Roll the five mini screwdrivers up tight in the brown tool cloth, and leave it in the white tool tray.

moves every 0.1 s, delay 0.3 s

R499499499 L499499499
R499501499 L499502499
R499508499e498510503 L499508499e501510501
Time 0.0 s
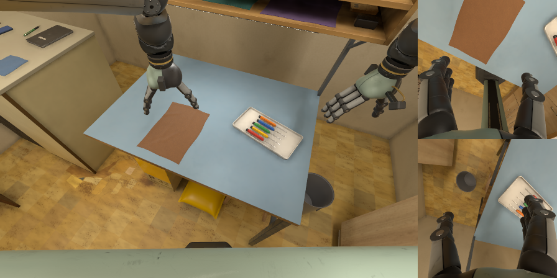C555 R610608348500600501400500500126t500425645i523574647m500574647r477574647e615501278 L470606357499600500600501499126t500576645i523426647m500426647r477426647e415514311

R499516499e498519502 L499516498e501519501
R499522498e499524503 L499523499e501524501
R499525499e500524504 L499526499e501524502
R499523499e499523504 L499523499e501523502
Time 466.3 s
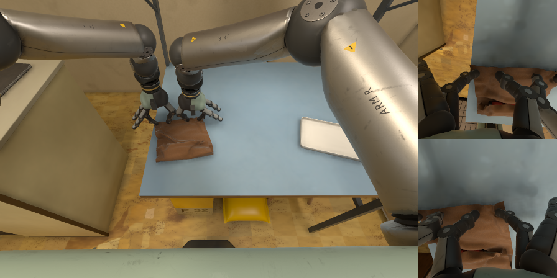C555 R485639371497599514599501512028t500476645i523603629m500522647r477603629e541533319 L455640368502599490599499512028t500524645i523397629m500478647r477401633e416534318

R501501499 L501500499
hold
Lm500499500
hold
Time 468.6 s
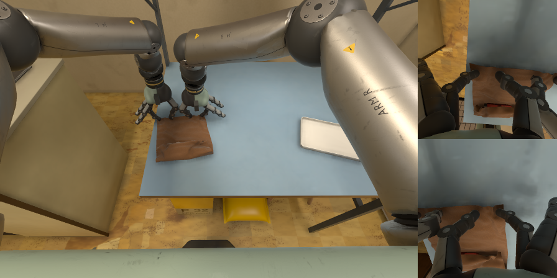C555 R488637375497599514599501512029t500476645i523603629m500523647r477603629e541534319 L457638373502599490599499512029t500524645i523397629m500478647r477401633e422535319

R505485480495500500500 L502482479496500499500
R504488478494500500500 L502487477495500499500
R505494476493500499500 L503493475495500499500
R505498475493500499500 L503498474495500499500
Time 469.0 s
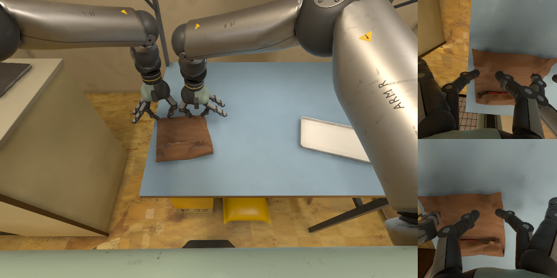C555 R488632371498600510599501512029t500476645i523603629m500523647r477603629e543529319 L457632368503599488599499511028t500524645i523397629m500478647r477401633e419530318

R505500475494500499500 L502500473495500500500
R506500474493500499500 L503500473495500499500
R506499474493500500500 L504499473495500499500
R505499476494500500500 L503500474495500499500
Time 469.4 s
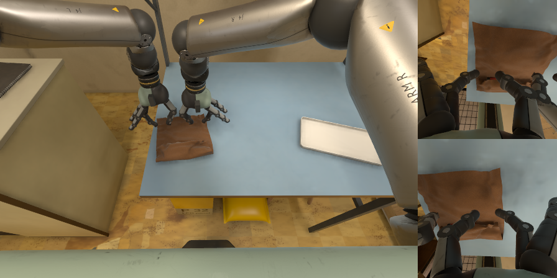C555 R490629359499600499599501512028t500476645i523603629m500522647r477603629e547526319 L458629357504598480599498512028t500524645i523397629m500478647r477401633e414528316

R504500485496500499500 L502500484
L501500494
hold
hold
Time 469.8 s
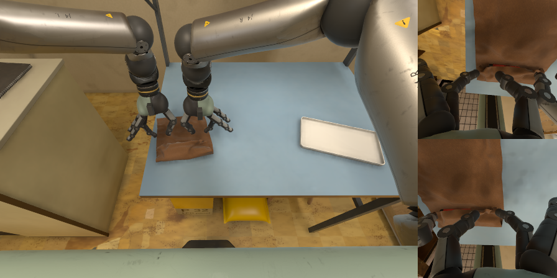C555 R492629349500600491599502512028t500476645i523603629m500522647r477603629e551526319 L459629346505596473599498512028t500524645i523397629m500478647r477401633e409528314

R502503496501500502500 L506500498
R503506494 L511501496501500501500
R504507493501500503500 L513503496
R504507494502500503500 L512503496501500500500
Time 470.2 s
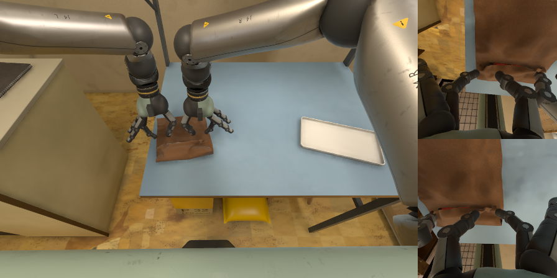C555 R492630349500599490599501512028t500476645i523603629m500522647r477603629e550526319 L459629345505596473599498512028t500524645i523397629m500478647r477401633e409529314

R503507495 L511504496502500500500
R501505495501501501500 L509504497
R500504497 L506504497
R499504498 L504504498
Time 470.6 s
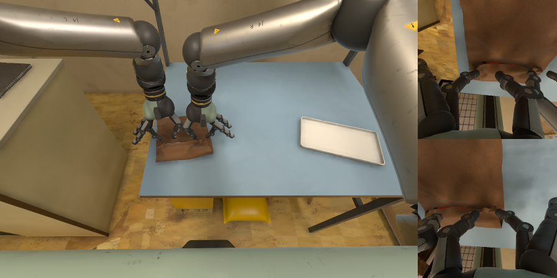C555 R493633347496600492599505512028t500476645i523603629m500522647r477603629e555527320 L464631344505596474599498512028t500524645i523397629m500478647r477401633e411530315

R499504498 L503505497
R499503498 L503505497
R499501499
Rt500498500
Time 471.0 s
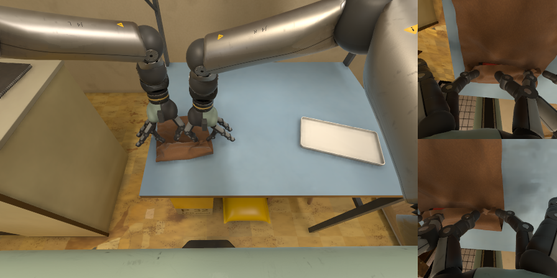C555 R494636346495600493599506511027t500477645i523603629m500522647r477603629e557529320 L466633344505597475599498512028t500523645i523397629m500478647r477401633e412531316

Lt500502500
hold
Rt500497500
L502500499
hold
Rt500497501 L502500498t500502500
L502500498
Rt500497501 Lt500503500
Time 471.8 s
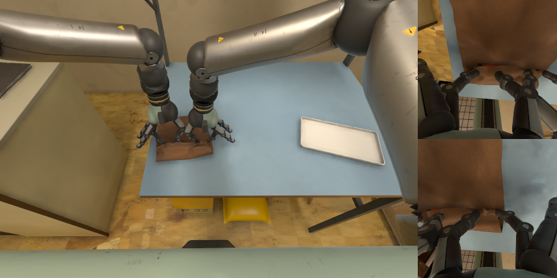C555 R494637345495600493599506511028t500477645i523603629m500522647r477603629e557530320 L466634343505597475599498512028t500523645i523397629m500478647r477401633e411532316

hold
hold
Rt500498500
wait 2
R498498499499499500500t500504500m500495500
Rt500506500m500494500 Lt500501500
R498498498t500506500m500494500
Rt500506500m500494500
Rt500506500m500494500
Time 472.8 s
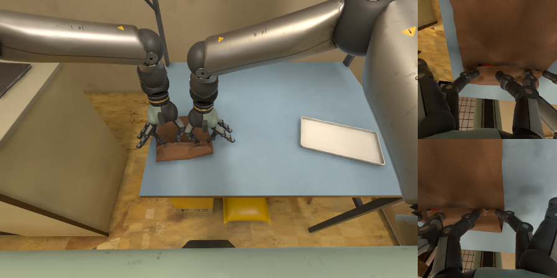C555 R494637345495600492599506512025t500478645i523603629m500521647r477603629e557530320 L466634343505597475599498512029t500524645i523397629m500478647r477401633e411532316

Rt500506500m500494500
Rt500506500m500494500
Rt500506499m500494499
Rt500506499m500493499
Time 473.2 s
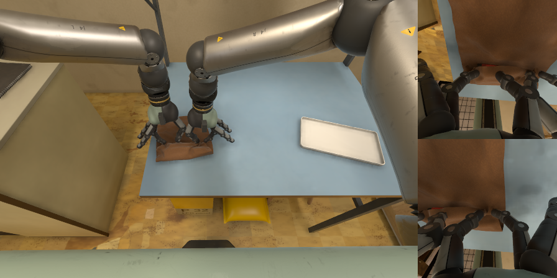C555 R493637345495600492599506512011t500485645i523603629m500514647r477603629e557530320 L466635343505597475599498512029t500524645i523397629m500478647r477401633e412532316

Rt500506500m500494500 Lt500499500m500500499
Rm500495500
Rt500505500m500494500
Rt500506500m500493499 L500500499
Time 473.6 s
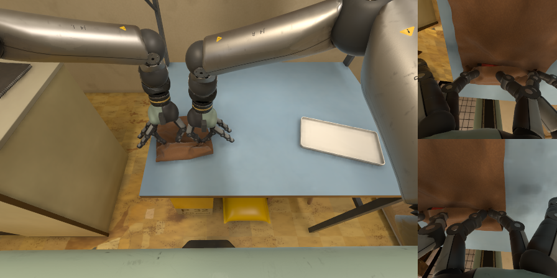C555 R493637345495600492599506512000t500491645i523603629m500507647r477603629e557530320 L466634343505597476599498512030t500525645i523397629m500478647r477401633e412532316

Rt500511495i500498502m500483492r500499501 L501501499
Rt500521488i500495504m500468480r500496504 L501501498
Rt500529481i500494505m500457467r500493506 L501501498
Ri500494505r500493506
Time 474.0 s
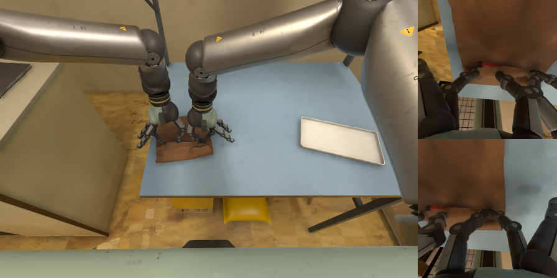C555 R493637345495600492599506512000t500493646i523603629m500506649r477603629e557530320 L466635343505597476599498512029t500524645i523397629m500478646r477401633e412532316

Ri500494505r500494505 L500501499
Rt500527483i500494505r500494505
Ri500493505r500494505 L501501498
Ri500493504
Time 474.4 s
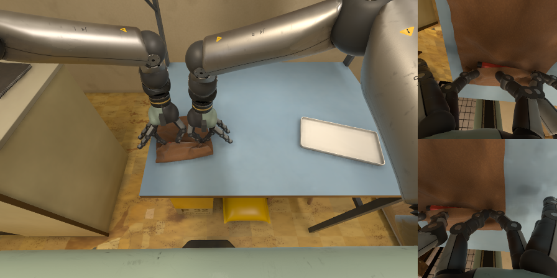C555 R493637345495600492599506512000t500496645i523597634m500506648r477597634e557530320 L467635343505597476599498512029t500524645i523397629m500478646r477401633e412532316

Ri500493504
Ri500493504r500498501 L500499499
Ri500493504
Ri500493503
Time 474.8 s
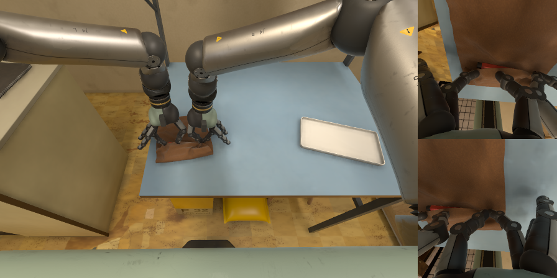C555 R493637345495600492599506512000t500496645i523588640m500506648r477589640e557530320 L467636343505597476599498512029t500524645i523397629m500478646r477401633e412533316

L501498499
Ri500496501 L501497498
Ri500498501 L501497495503500501500
L501499491506500502500
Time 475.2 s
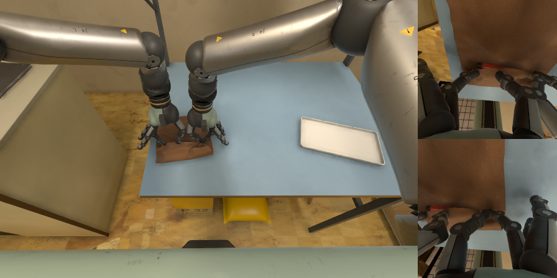C555 R493637345495600492599506512000t500496645i523580644m500506648r477584643e557530320 L466636343505597476599498512029t500524645i523397629m500478646r477401633e412533316

L501500492505500502500
L501499496
hold
hold
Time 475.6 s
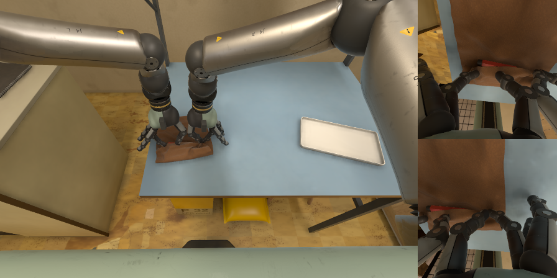C555 R493637345495600492599506512000t500496645i523578645m500506648r477584643e557530320 L467636341503598481599499512029t500524645i523397629m500478646r477401633e410532316

hold
hold
hold
L500500499
L500501499
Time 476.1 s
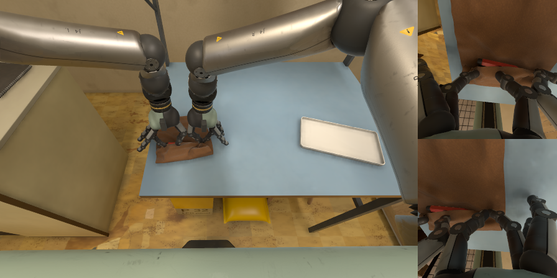C555 R493637345495600492599506512000t500496645i523578645m500506648r477584643e557530320 L467635341502598481599500512029t500524645i523397629m500478646r477401633e410532315

L501501499
L501501499
L501501498
L500501498
hold
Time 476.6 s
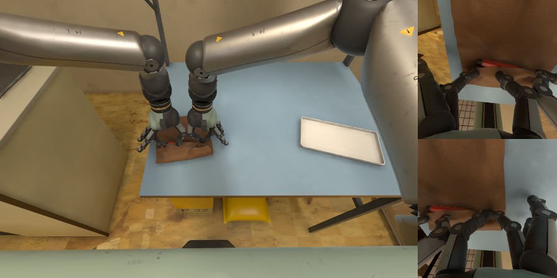C555 R493637345495600492599506512000t500496645i523578645m500506648r477584643e557530320 L467636341502598481599500512029t500524645i523397629m500478646r477401633e410532316

hold
hold
L501500499
hold
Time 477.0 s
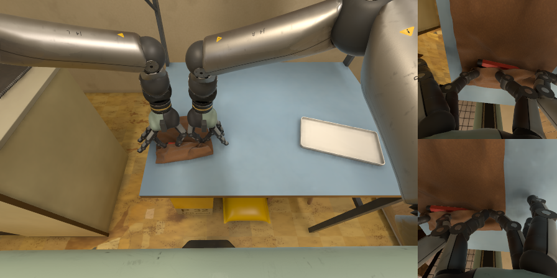C555 R493637345495600492599506512000t500496645i523578645m500506648r477584643e557530320 L467637340503598481599500512028t500524645i523397629m500478646r477401633e410532316

hold
L501500499
hold
L501501499500500500500
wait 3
L500500498500500499500
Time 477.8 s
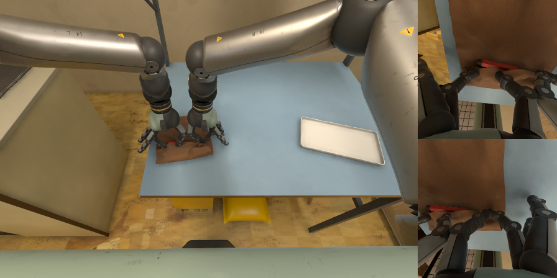C555 R493637345495600492599506512000t500496645i523578645m500506648r477584643e557530320 L467637341503598481599499512028t500523645i523397629m500478646r477401633e410533316

L500501498500500498500
L500501498500499497500
L501500498501499497500
L501500499
L501500499t500501501m500501501
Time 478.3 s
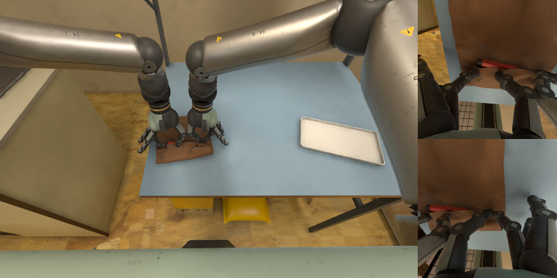C555 R493637345495600492599506512000t500496645i523578645m500506648r477584643e557530320 L467637340505598481599497512028t500523645i523397629m500478646r477401633e408533315

hold
hold
Lm500502500
L500501499
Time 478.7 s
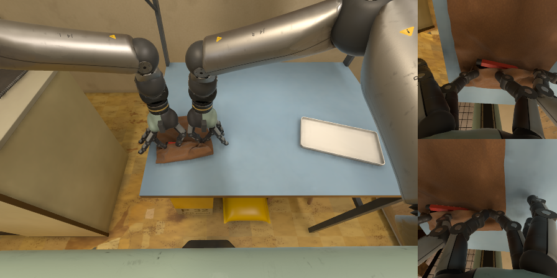C555 R493637345495600492599506512000t500496645i523578645m500506648r477584643e557530320 L467637340508598482599494513029t500523645i523397629m500477646r477401633e406534314

Lt500499500m500503499
Lt500495500m500506500
L502500499t500494500
hold
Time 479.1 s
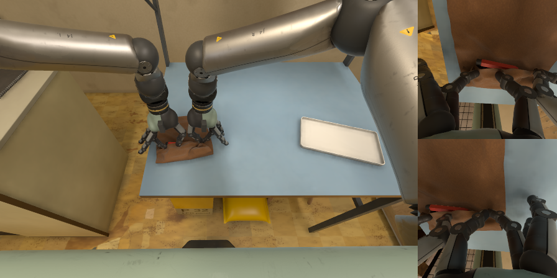C555 R493637345495600492599506512000t500496645i523578645m500506648r477584643e557530320 L467637341508598482599494513028t500524645i523397629m500478647r477401633e406534314

L502501499t500494500m500500499
L502501499t500494500
L503501499t500494500m500500499
Lt500494500
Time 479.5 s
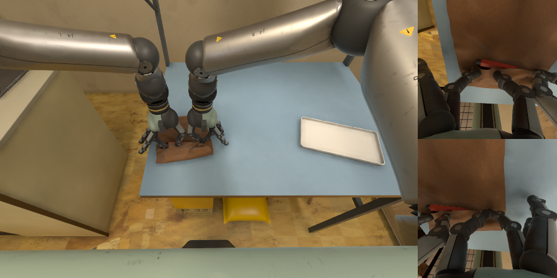C555 R493637345495600492599506512000t500496645i523578645m500506648r477584643e557530320 L467637341508598482599494513021t500519645i523397629m500480648r477401633e407534315

L502501498t500494500m500502500
L502500498t500494499
Lt500494499m500502499
L501501499t500494500
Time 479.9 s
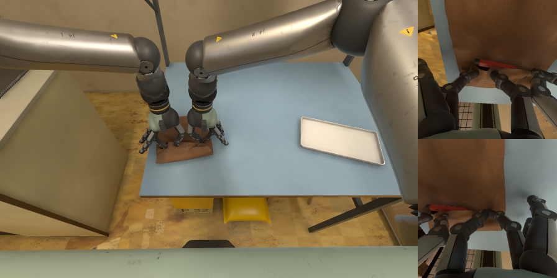C555 R493637345495600492599506512000t500496645i523578645m500506648r477584643e557530320 L468637341508598482599494513019t500514645i523397629m500477647r477401633e407534315

hold
Lt500495500m500501499
Lt500495500m500501500
Lt500493497i500501501m500512497r500497497
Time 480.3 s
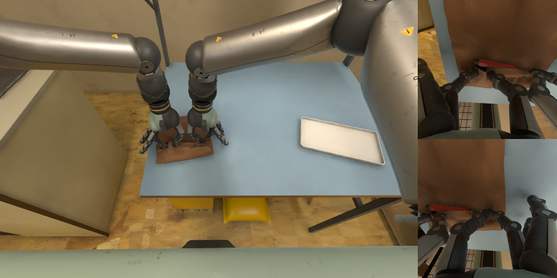C555 R493637345495600492599506512000t500496645i523578645m500506648r477584643e557530320 L468637341508598482599494513014t500508645i523397629m500476647r477401633e407534315

Lt500485491i500504503m500527490r500500499
Lt500477485i500507506m500539480r500503502
Lt500478485i500507505m500535480r500505504
Lt500479486i500506505r500504503
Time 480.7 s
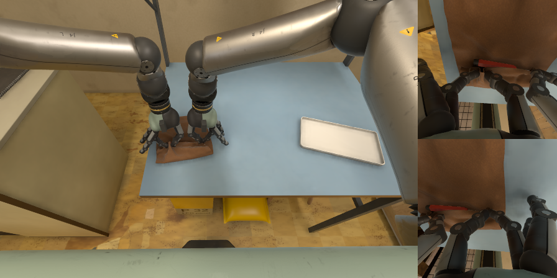C555 R493637345495600492599506512000t500496645i523578645m500506648r477584643e557530320 L468637341508598482599495513004t500502644i523398629m500481646r477402633e407534315

Li500506505r500503502
R501498500 L501498498i500507504
R501496500 L500495497499500499500r500501500
R501494501501500499500 L500491496
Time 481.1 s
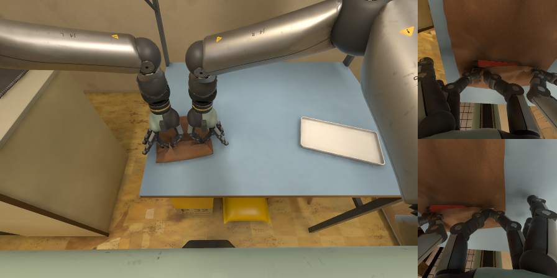C555 R493637345495600492599506512000t500496645i523578645m500506648r477584643e557530320 L468637341508598482599495513000t500500643i523405636m500483645r477409639e407534315

R501493501 L501489495
R500494501 L501489492r500497498
R500495502 L501490490500500501500
R500495504501500500500 L502490489
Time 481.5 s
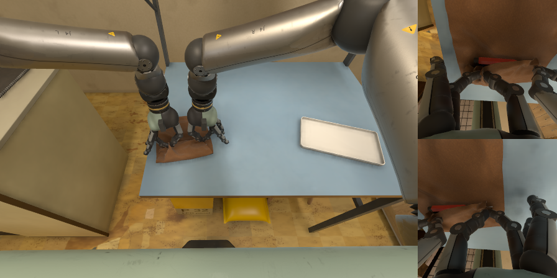C555 R494635346496600492599505512000t500496645i523578645m500506648r477584643e556529320 L468635339509598481599494513000t500500643i523415643m500484645r477415643e406533314

R501496506t500499500i500507497m500498498r500508494 L503491488
R501497506502500501500i500515492r500513491 L502492486
R500497506i500518489r500515489 L502493485
R499497507501500500500t500504498i500515490m500492496r500513490 L502495486
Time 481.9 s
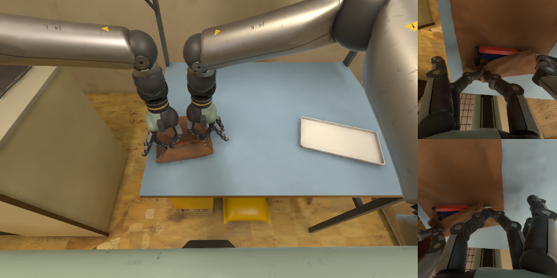C555 R493633348496600493599505512000t500496645i523578645m500506648r477584643e556528320 L468631336508598482599495513000t500500643i523416643m500484645r477415643e405531313

R499497507501500500500t500507497i500497502m500486494r500501499 L502497486
R500498505t500506497i500493504m500489495r500495504 L502498489
R501499502501500500500t500502499i500493504m500495498r500497502
R501499500t500501499i500500499r500504497
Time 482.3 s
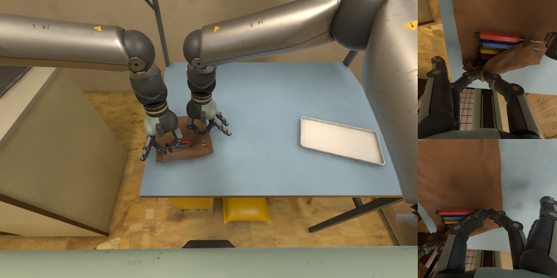C555 R493632351496600495599505512000t500494645i523595635m500507648r477595635e555527320 L469628330508598482599495513000t500500643i523416643m500484645r477415643e402529312

Ri500506496r500507494
Ri500508496r500505496
Rt500503498m500494497r500503497
Rr500499500
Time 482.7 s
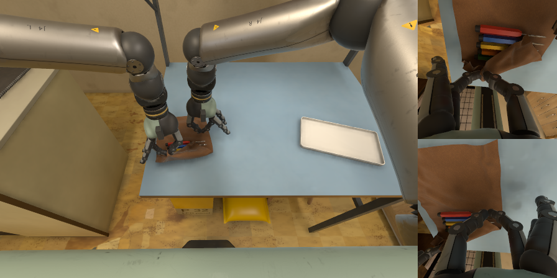C555 R493632352496600496599505512000t500493645i523589639m500507648r477593637e555527320 L469628328508598481599495513000t500500643i523416643m500484645r477415642e402529311

hold
Rm500494497r500497502
R501497497500505500500t500500499i500501499m500497498r500500501 L500499497
R501494495500513500500t500492500i500504497m500506499r500503498 L500500494501500500500
R502492493500518500500t500484500i500506495m500515500r500507495 L500500492
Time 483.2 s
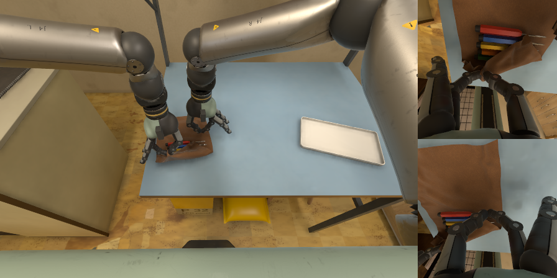C555 R493632352496600496599505512000t500493645i523596635m500507647r477595635e555527320 L469628328508598481599495513000t500500643i523416643m500484645r477415642e402529311

R502492493499519500500t500483500i500506495m500516500r500506495 L499500492501500500500
R502492493499519500500r500507494 L499500492501500501500
R502492494499519499500t500493500r500504496 L499500492501500501500
R502492493500518499500m500502500 L499500492
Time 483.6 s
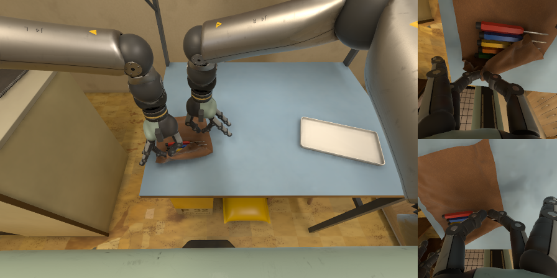C555 R493630351495600497600505495005t500488644i523599632m500511646r477597634e557527320 L469628326508598482599494513000t500500643i523416643m500484645r477415642e401530311

R501493492500518500500t500499500 L499501493501500500500
R501495493499519500500 L499501492
R502497493499519500500t500501500m500499500 L499501492501500500500
R502499492500518499500 L499501493501500500500
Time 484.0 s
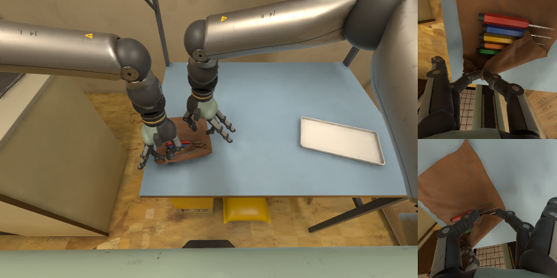C555 R494627348495600497594504468030t500476645i523602629m500523647r477602630e560527320 L468629323507598483599495513000t500500643i523416643m500484645r477415642e399530310

R502500491500519499500 L499502494
R502500491499519500500 L499502494501500501500
R502500492499519500500 L499502494
R502500492499518500500 L500502494501500500500
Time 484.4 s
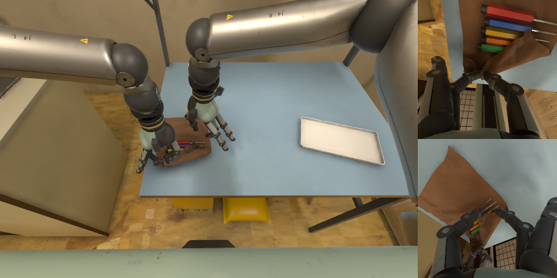C555 R494625345494600498581503442029t500476645i523602629m500522647r477603629e563529320 L468630320507599485599495513000t500500643i523416643m500484645r477415642e398530309

R502500492500518500500 L499502494
R502500492500519499500e502501500 L499502494501500500500
R502500492499519499500e499495499 L499503494
R501500491499518500500e499492498 L499503494501500500500
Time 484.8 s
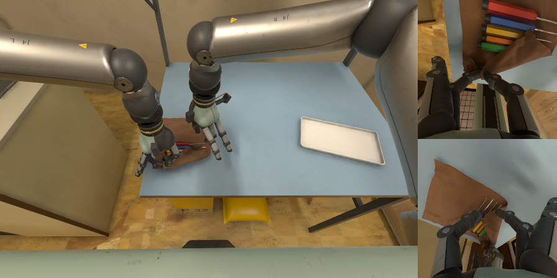C555 R494626342494600498562502421028t500476645i523602629m500522647r477603629e565531320 L467631318507599486599495513000t500500643i523416643m500484645r477414642e397531309

R501500492500518500500 L500502494
R503500492500519499500 L500502493e501498500
R503500492499519500500 L500502494501500500500e501498500
R502500493499513500500 L500501496e500501500
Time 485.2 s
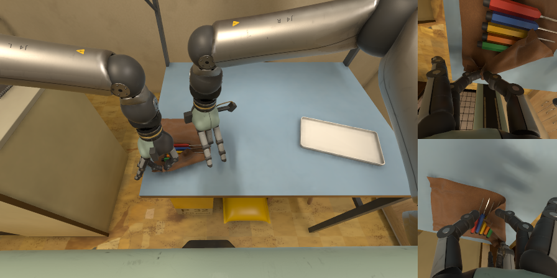C555 R495626339494600499537501407028t500476645i523602629m500522647r477603629e566530320 L466632316507599487599495512000t500500643i523416643m500484645r477414642e396532309

R501500496500506500500
R500500499
hold
Rm500499500
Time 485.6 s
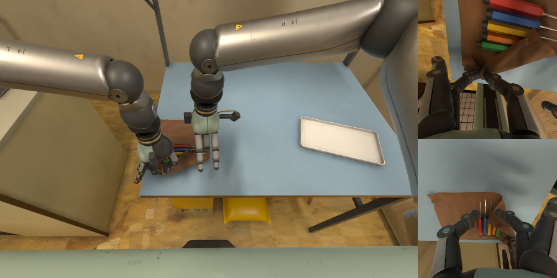C555 R496626336494600500512500401028t500476645i523602629m500522647r477603629e568531320 L466634314507599488599495512000t500500643i523416643m500484645r477414642e395532308

R497500496500495501500
R492502493501489502500t500504499i500499500m500492498r500498502
R489504490501485503500t500501500i500500499m500498500r500500501
R488505489501483504500t500502500i500500499m500496499
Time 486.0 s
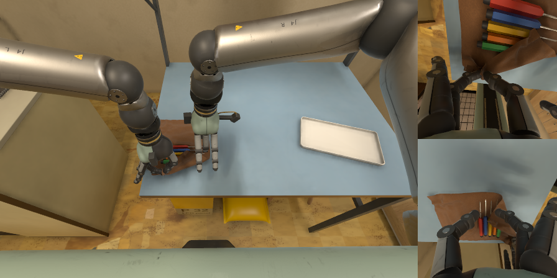C555 R495627336494600500511501401028t500476645i523602629m500522647r477603629e568531320 L466634314507599488599494512000t500500643i523416643m500484645r477414642e395532308

R488504490502483504500t500507498i500497503m500490496r500496503
R489504491502484504500t500501501i500501500m500502501r500499500 L501500499
R489504491501484504500m500504501r500503498
R489505491501483504500r500504496
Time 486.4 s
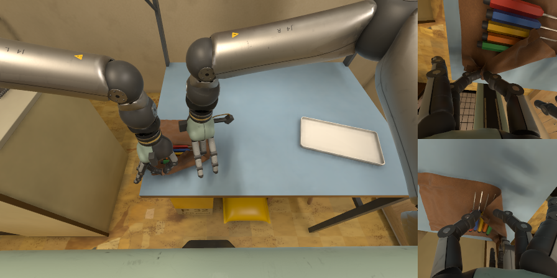C555 R490629332490599500534503406022t500478644i523602629m500518646r477602630e566532321 L466634314507599488599494512000t500500643i523416643m500484645r477414642e396532308

R492506492501488503500
R496506495501495502500t500499500r500502498
R499506498
R501507499500500500500
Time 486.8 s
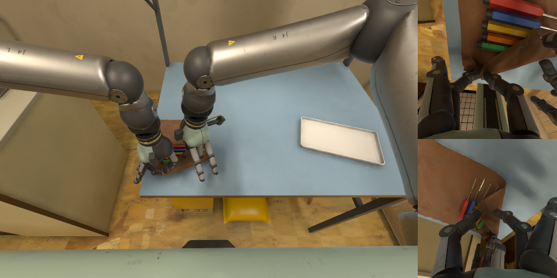C555 R485631329485599499555507417022t500479645i523603629m500519646r477601631e565533321 L466634314507599488599494512000t500500643i523416643m500484645r477414642e396532308

R501505499
hold
hold
hold
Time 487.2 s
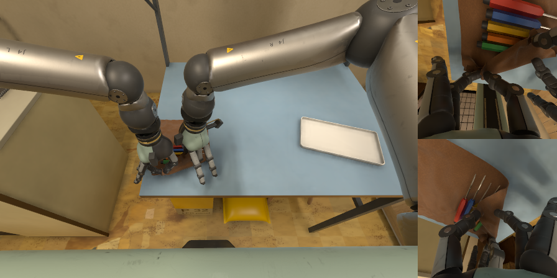C555 R484634329484599499557508418024t500478645i523602629m500520646r477603629e565536321 L466634314507599488599494512000t500500643i523416643m500484645r477414642e395532308

R501500499
R501501499
R501502499
R500502499
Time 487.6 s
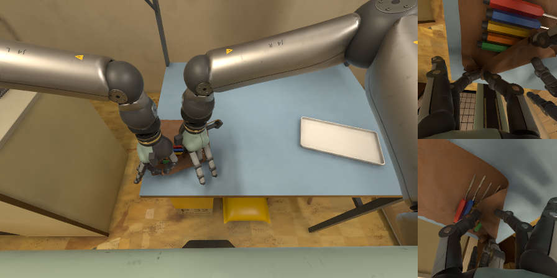C555 R484634329484599499557508418024t500478645i523602629m500520646r477603629e564536322 L466634314507599488599494512000t500500643i523416643m500484645r477414642e396532308

R500502499
R501502499
R501502499
R501502499501500501500
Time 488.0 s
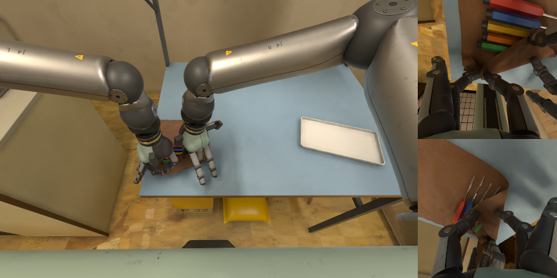C555 R484636328484599499557508418024t500478645i523602629m500520646r477603629e564537322 L466634314507599488599494512000t500500643i523416643m500484645r477414642e396532308

hold
hold
hold
hold
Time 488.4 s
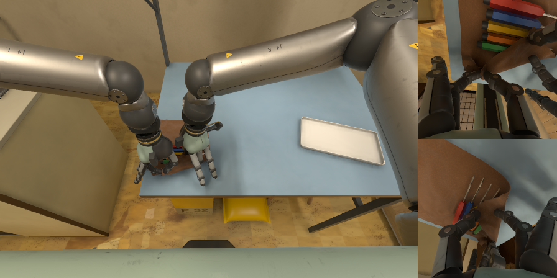C555 R484637329483599499557509418024t500479645i523602629m500520646r477603629e564537322 L466634314507599488599494512000t500500643i523416643m500484645r477414642e396532308

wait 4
Rt500503500m500497500
Rt500505500m500496500
Rm500496500
Rt500505500m500495500
Rt500505500m500495500
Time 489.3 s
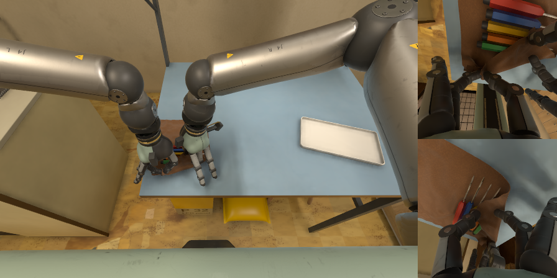C555 R484637329483599499557509418023t500479645i523602629m500519646r477603629e565537322 L466634314507599488599494512000t500500643i523416643m500484645r477414642e396532308

Rt500505500
Rt500505500m500495500
Rt500505500m500495500
Rt500505500m500495500
